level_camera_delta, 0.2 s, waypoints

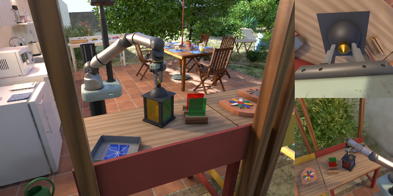R 51 381 1083, 0 100 0, 61 0 79, 40. Camera 649, -2 41 91, 100 4 0

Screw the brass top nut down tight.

R500500500500448500500
